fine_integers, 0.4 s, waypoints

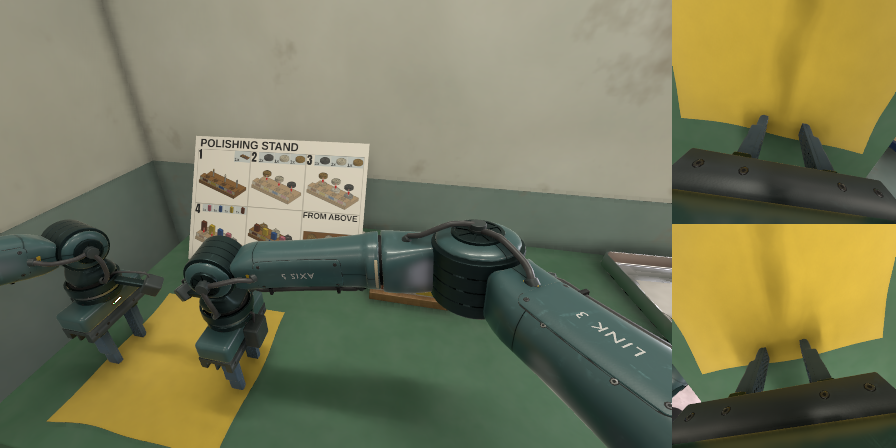R 435 106 17, 1 -2 -100, 95 -31 1, 44. L 504 320 14, -1 1 -100, -95 30 1, 44. Base. Head -6 31. Camera 119 -9 472, 85 -9 -52, -10 -99 0
43529,10591,1728,25281,18344,-10,4372,50360,31997,1403,18542,-25300,-187,4391,0,0,0,-1008,5493

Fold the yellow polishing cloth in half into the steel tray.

43519,10590,1459,25284,18347,20,4372,50380,31973,1213,18552,-25306,-168,4398,-5,-14,-1,-1003,5510
